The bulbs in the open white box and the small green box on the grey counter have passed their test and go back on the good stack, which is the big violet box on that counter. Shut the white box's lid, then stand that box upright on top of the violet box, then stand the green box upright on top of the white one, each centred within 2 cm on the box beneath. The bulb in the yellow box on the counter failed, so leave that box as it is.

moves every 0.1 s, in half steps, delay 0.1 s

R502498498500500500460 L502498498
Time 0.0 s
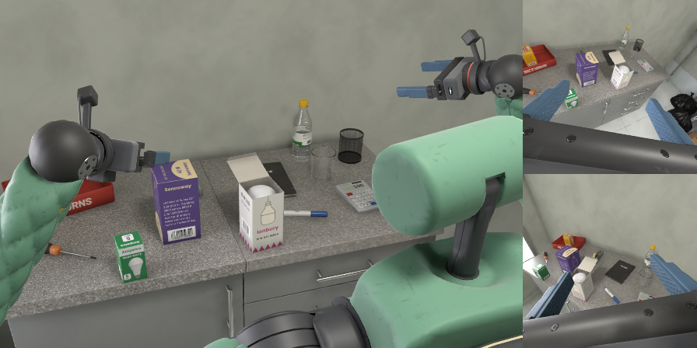C530 R584614556427526564561480577110e680710535 L445617471523545586596502474110e379690369

R493508505498498498460
R478524514497492495460
R462542524495486493460
R445556533492482490460
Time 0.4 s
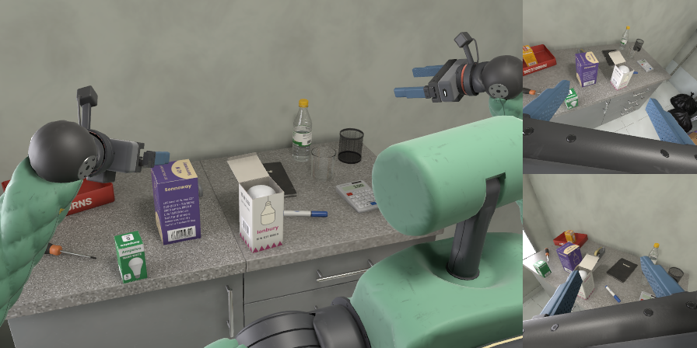C530 R580618558426529560557480580074e679712535 L445617471523545586596502474110e379690369

R438564537490480488460 L505496497
R436568539493480486460e463532500
R434570538493480486473e459530501
R434568538491480486500e460524503
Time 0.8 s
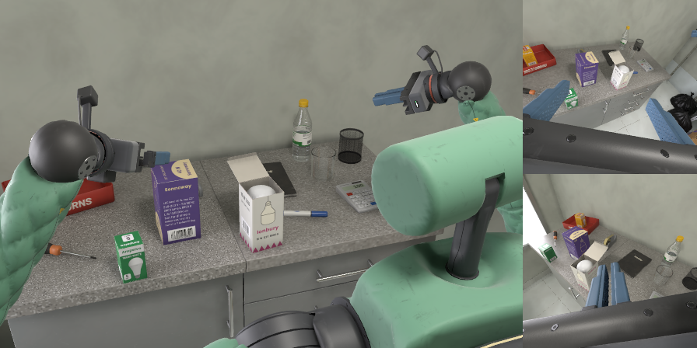C530 R565633567421540547542480588000e673718534 L445617471523545586596502474110e379690369

R436566539491478486500e460518505
R436568539491478486500
R438568539492480488500
R438568539492480488500
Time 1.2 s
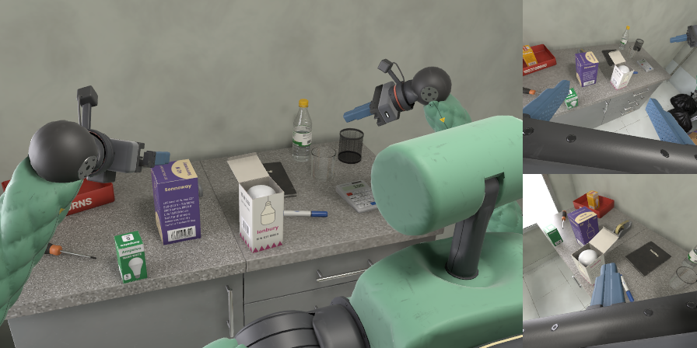C530 R550648576420551531525483595000e664722535 L445617471523545586596502474110e379690369

R436568539491478486500
R436566539491480486500e444504514
R438566539493480486500e440504513
R438568539491478486500
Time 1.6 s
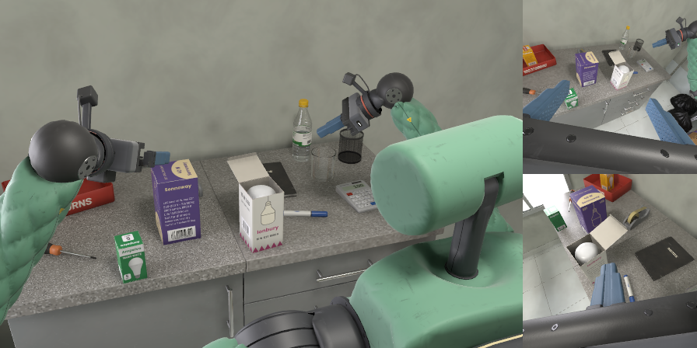C530 R535664585422561514508488599000e655723538 L445617471523545586596502474110e379690369

R438566539491480486500
R438566539492480488500
R440564538492480488500
R445560537492482488500e431486515
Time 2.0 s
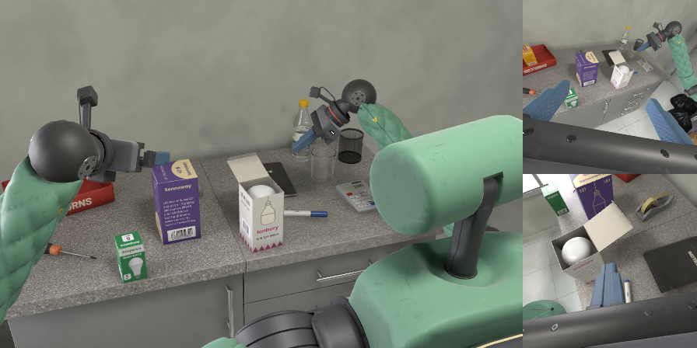C530 R521679594428569497491494599000e643721541 L445617471523545586596502474110e379690369

R452550530494484488500e438488513
R467536521496488491500
R483518511
hold
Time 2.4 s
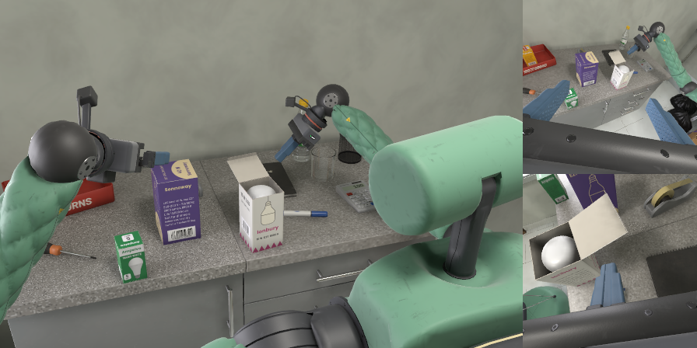C530 R511690601434574486480500598000e632718544 L445617471523545586596502474110e379690369

R504498499
R504496499500500500500 L504496499
hold
R490506498
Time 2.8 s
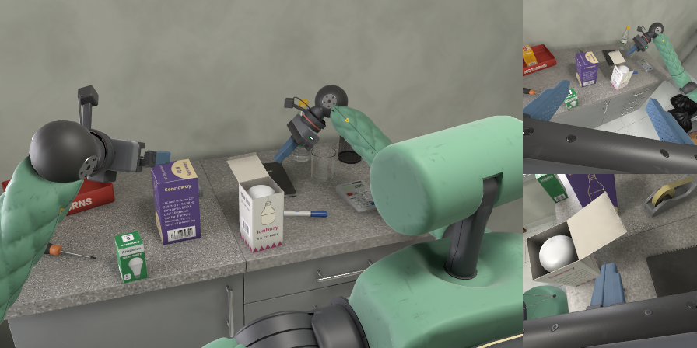C530 R511690601435574486479500598000e631718544 L445616471523545586596502474110e379689369

R477522495 L502498498
R461538491
R453546489
R450546487
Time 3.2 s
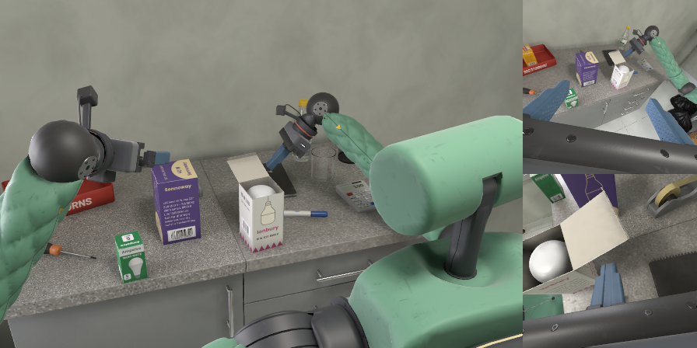C530 R504697600435574486479500598000e628720543 L445617471523545586596502474110e379690369

R450540487e455518490
R465510490
R487474495
R503446497
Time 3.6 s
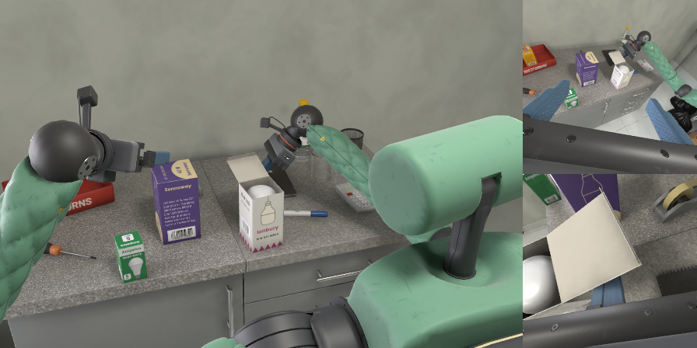C530 R495702598435574486480500598000e622723541 L445617472523545586596502473110e379689369

R508440492
R512442482
R514440472e492482508
R517448463e495492503
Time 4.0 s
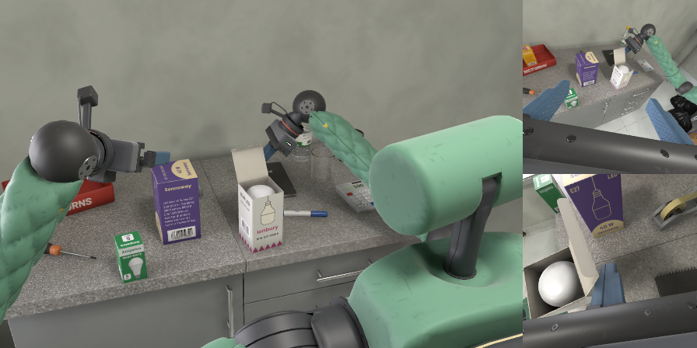C530 R497690595435574486480500598000e621718544 L445617471523545586596502474110e379689369

R517458451e502500500
R521470441e509508496
R520482437e510514492
R516494436e510520490
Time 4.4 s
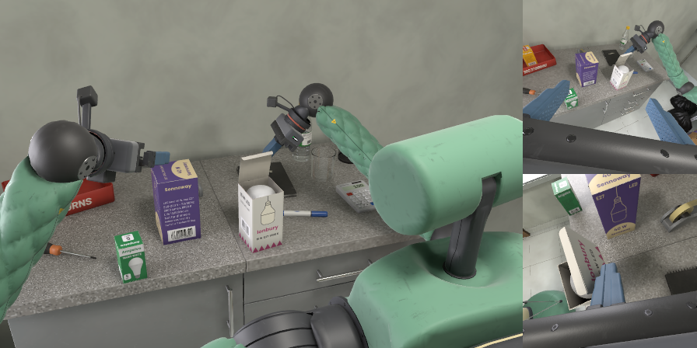C530 R500683584435574487480500598000e623718544 L445617471523545586596502473110e379689369

R514508440e509526488
R508520444
R507524452
R504528464
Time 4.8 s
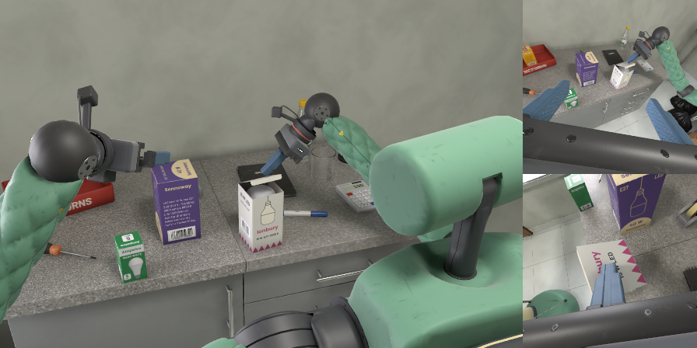C530 R502686572434574487480500598000e627723541 L445617471523545586596502473110e379689369

R503528478
R503526488
R503522495
R503512497
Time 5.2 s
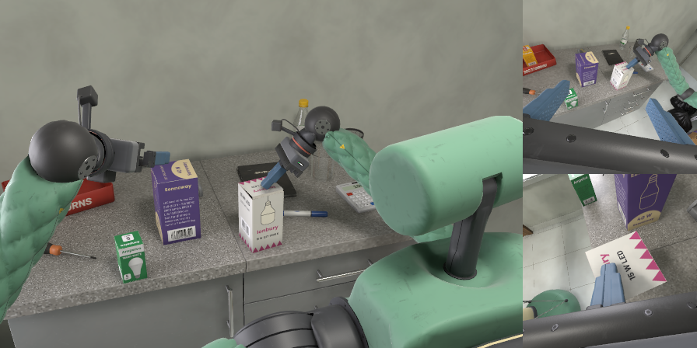C530 R502692568435574486480500598000e630728538 L445617471523545586596502473110e379689369

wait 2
R500502498
R500502498500500500540
R502494498500502500540
R502480500500508498540
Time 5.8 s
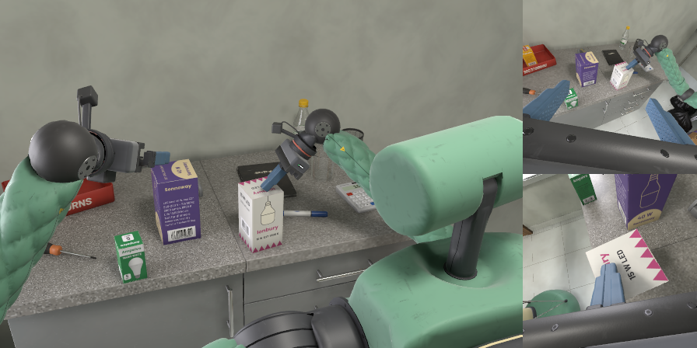C530 R502693568434574487480500598000e631729538 L445617471523545586596502473110e379689369

R502474502498516498540e487492505
R503478503498526500540e490500500
R505484503500534500540e496502499
R507484504500538498540e498498502
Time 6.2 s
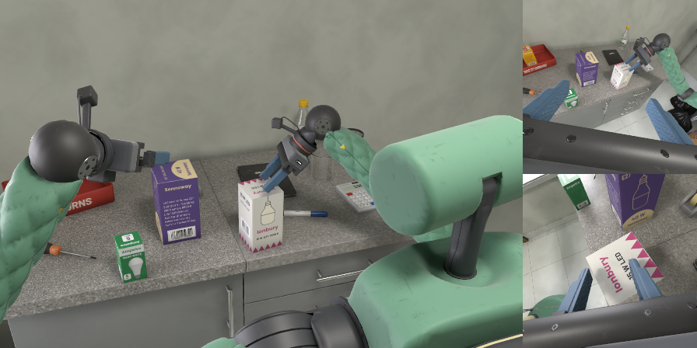C530 R502690568434575494492501600064e630728538 L445617471523545586596502474110e379689369

R506484501498538498527e493496503
R504486499498538498500e489498502
R503490497498538498500e485500501
R503494495500538498500e484500500
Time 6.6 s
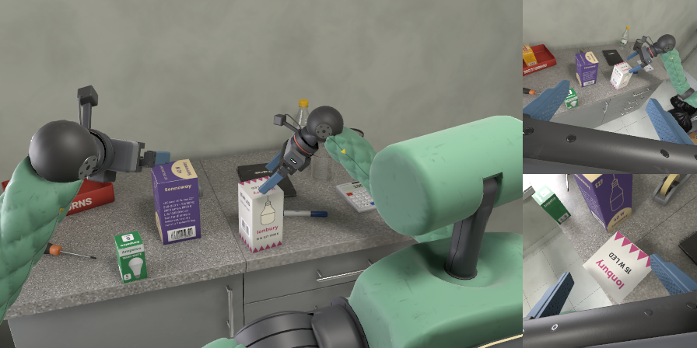C530 R503687569436576512520502598110e630728538 L445617471523545586596502474110e379689369

R504496493500538498500
R504500491498538498500
R502500492498536498500
R502502492498536498500e493478513
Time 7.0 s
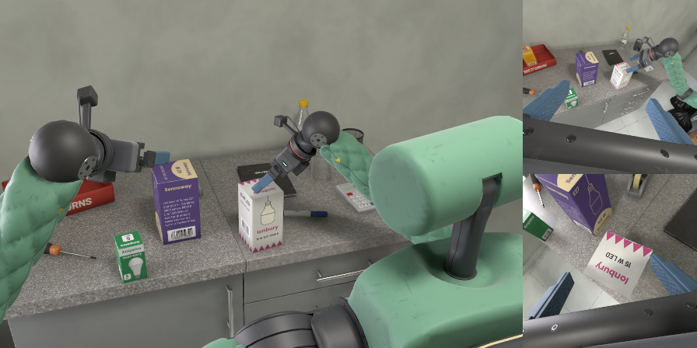C530 R503687568443577529547502588110e627728539 L445617471523545586596502474110e379689369

R502502490500538498500e512450527
R504502493500538498500e521434535
R506502493498538498500e514430536
R504502491498536498500e507428534
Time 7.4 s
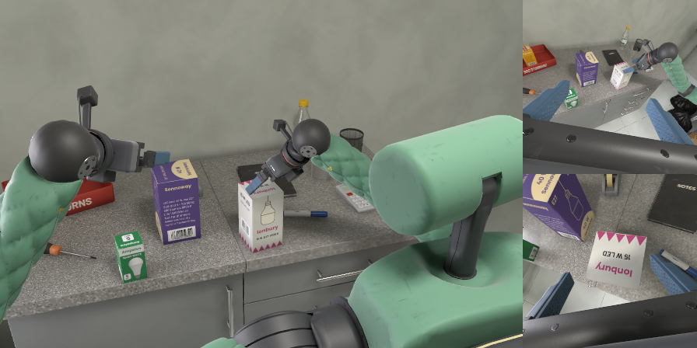C530 R503688566455578543570501571110e629719543 L445617471523545586596502474110e379689369

R504502491498536498500e500434529
R504500491498534498500e488440524
R504500491498528498500e486456517
R504500493498520500500e487468511
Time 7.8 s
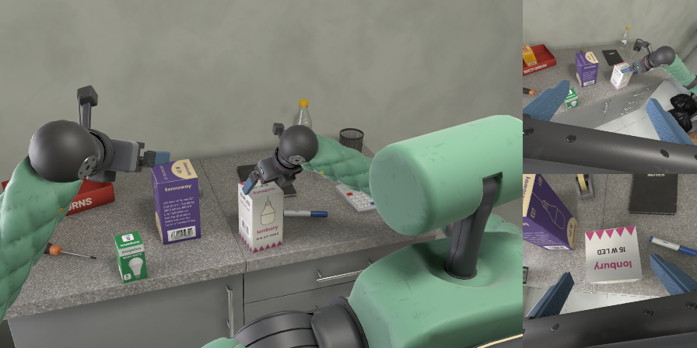C530 R503689565469579553587500550110e630704550 L445617471523545586596502474110e379689369

R503498495498512500500e490484506
hold
hold
hold
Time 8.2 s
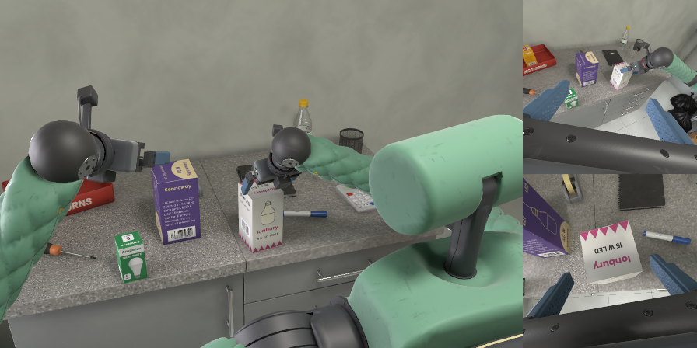C530 R503689564476580555592500540110e629700552 L445617471523545586596502474110e379689369

R502498498
hold
R505496497
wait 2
R502498500
R498510510e507484506
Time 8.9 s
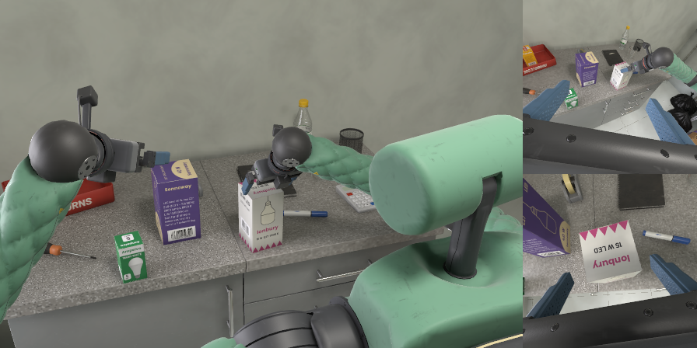C530 R504689564476580555592500540110e629700552 L445617471523545586596502474110e379689369

R494524519502498500500e518466510
R490536528e524454513
R489542532e515472507
R488544534500498500500e504496501
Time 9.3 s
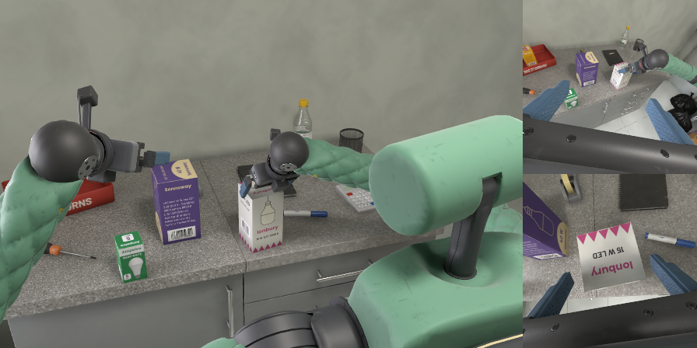C530 R502694568475579556591500541110e633693553 L445617471523545586596502474110e379689369

R489542530e497518495
R490536524500498502500e495520495
R492524517e493514496
R498508510e494508499
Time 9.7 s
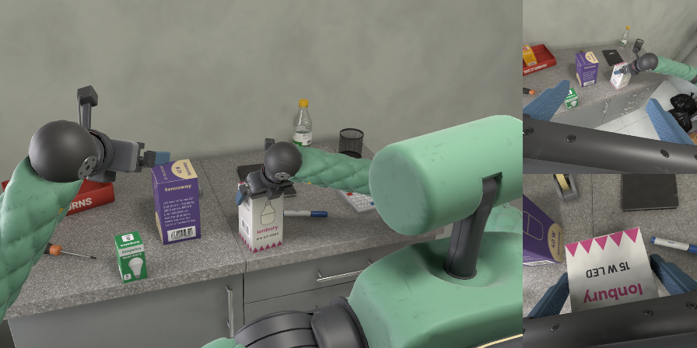C530 R499704575475579555591500542110e634694553 L445617472523545586596502474110e379689369

Re492506498
hold
hold
R504498499500500500476
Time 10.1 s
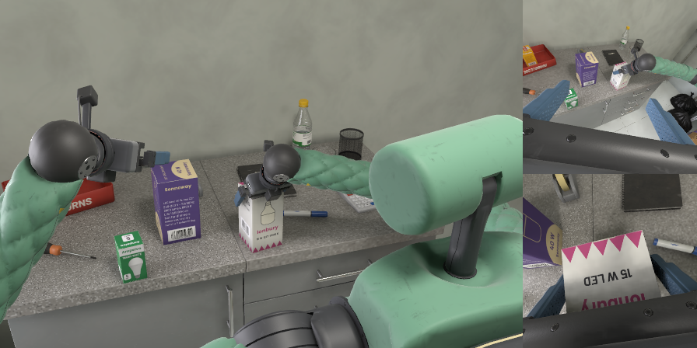C530 R498705576474579555591500542110e634695553 L445617471523545586596502474110e379689369

hold
hold
hold
R502492498500500500494
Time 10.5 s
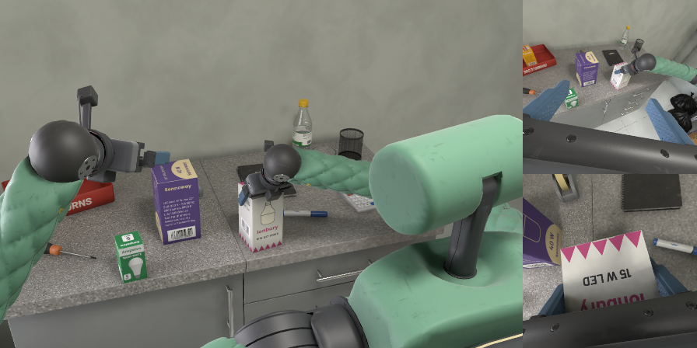C530 R498706576474579555591500542090e634695553 L445617471523545586596502474110e379689369

R500472498
R500448498
R492422498
R484402500500502500500
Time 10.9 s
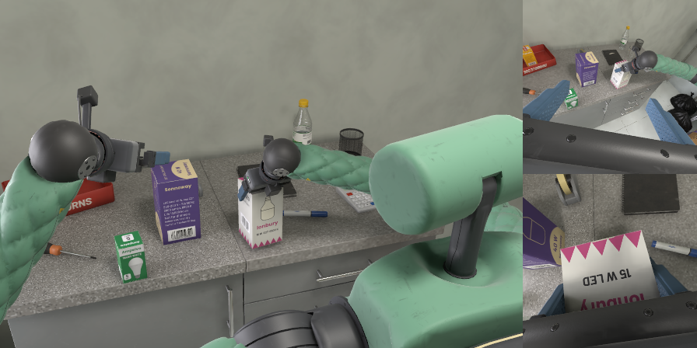C530 R498700576474579555591500542089e633692554 L445617472523545586596502474110e379689369

R477394503
R472394506500504500500
R468392505502504500500
R468392505502504500500e445432508
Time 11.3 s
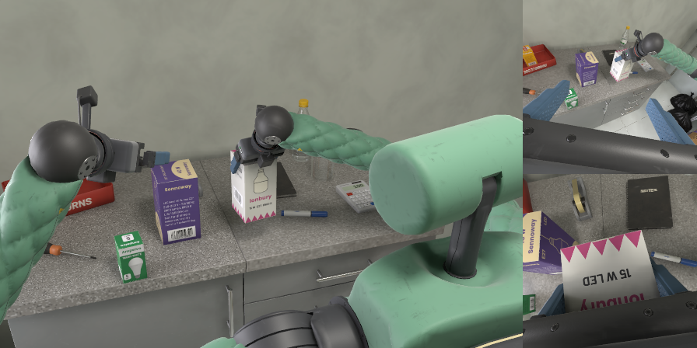C530 R493679577475580555591500541089e624680557 L445617471523545586596502474110e379689369

R466398505500504500500e451404508
R456400506500504500500e442398503
R438412511502504500500
R422432511502504502500
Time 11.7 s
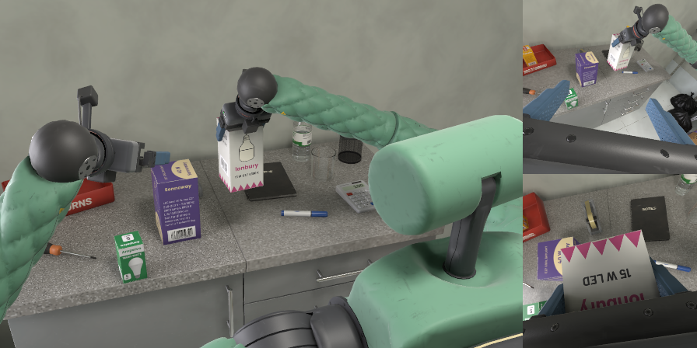C530 R484657579478580556593499537089e613661558 L445617471523545586596502474110e378689369

R408454516500504502500
R404476517500504500500
R400490518
R400496517502502500500
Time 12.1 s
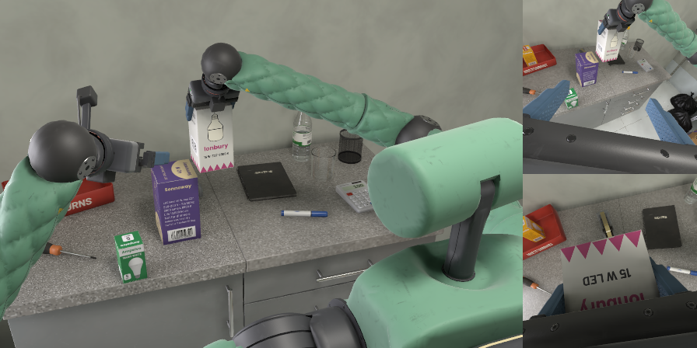C530 R464647583480580556594500535089e593651555 L445617472523545586596502474110e378688368

R409510514502504502500
R426522512
R455532508
R483534504502500500500
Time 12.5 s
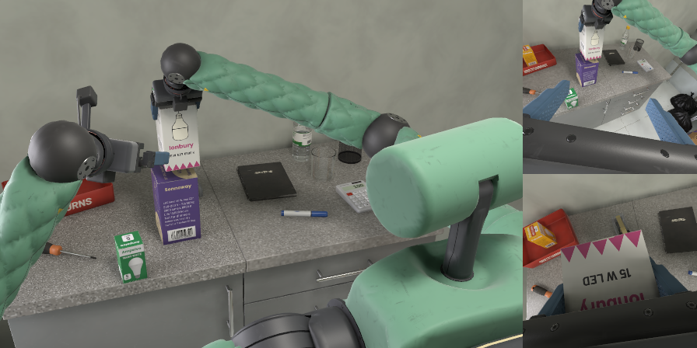C530 R444650586481580557595500532089e574648548 L445617471523545586596502474110e378688368

R500522500
hold
hold
hold
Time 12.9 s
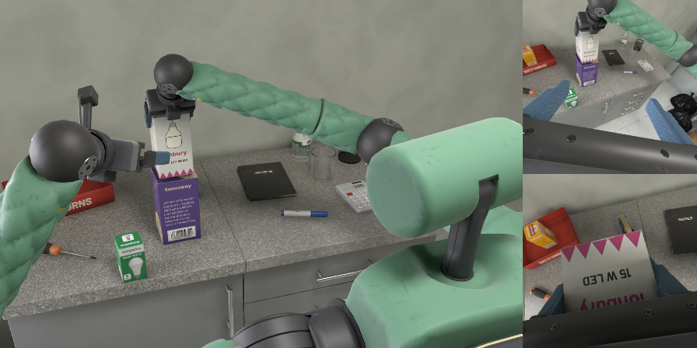C530 R441655587481579558595500532089e572650548 L445617471523545586596502474110e378688368

R502498498
R502502498
R502506498
R502508498
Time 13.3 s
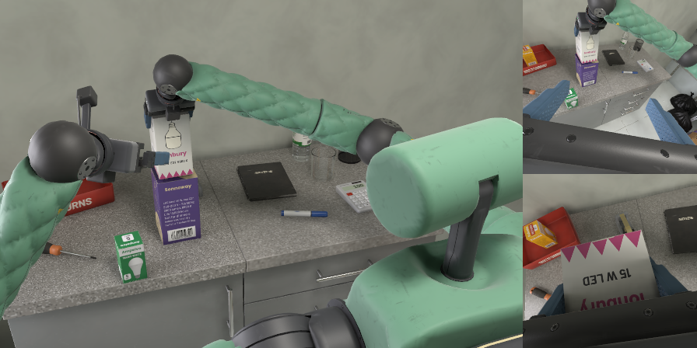C530 R441656587481579558595500532089e572650548 L445617471523545586596502474110e378688368

R502506498
R505496497
R502496498
hold
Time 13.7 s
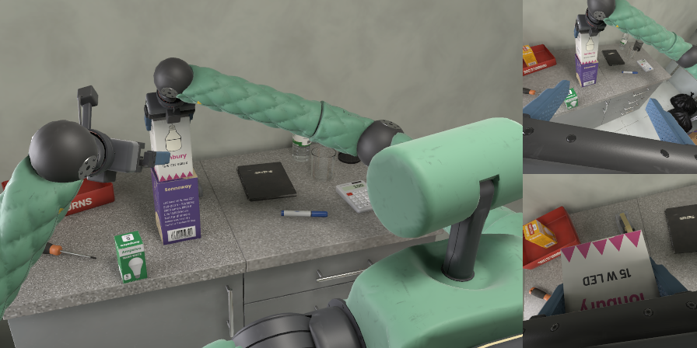C530 R441657587480579558595500532089e573651548 L445617471523545586596502473110e378688368

R502496498
hold
hold
hold
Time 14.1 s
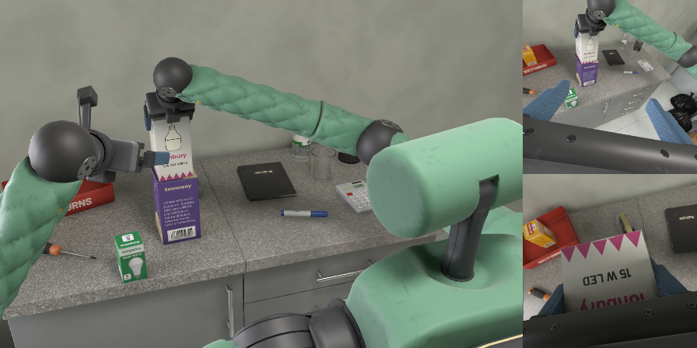C530 R441657587481579558595500532089e572651548 L445617471523545586596502474110e378688368

R502496498500500500521
hold
hold
hold
hold
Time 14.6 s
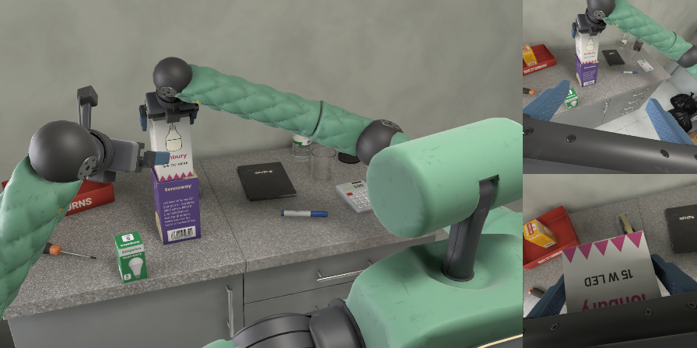C530 R440657587481580557595500532110e572651548 L445617471523545586596502474110e378688368

R506486491
R511468480
R516444465
R519426451
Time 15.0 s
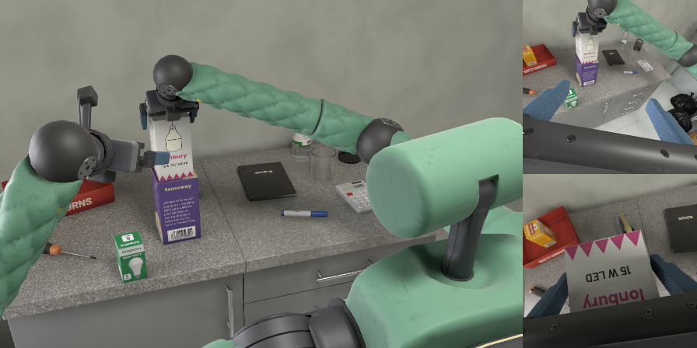C530 R441654585481579558595499532110e572649548 L445617472523545586596502473110e378688368

R522436437
R526462420
R524502413500498500500e510492502
R515534415e510494502
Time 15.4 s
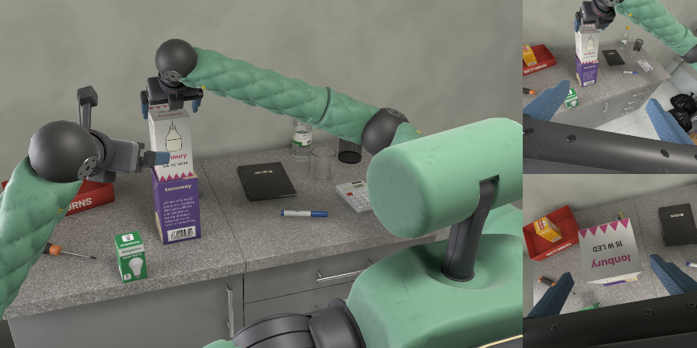C530 R446642572481579558595500532110e574644548 L445617471523545586596502473110e378688368

R502554418500498500500
R487564421
R476570423500498500500 L502498498
R471570430500498500500
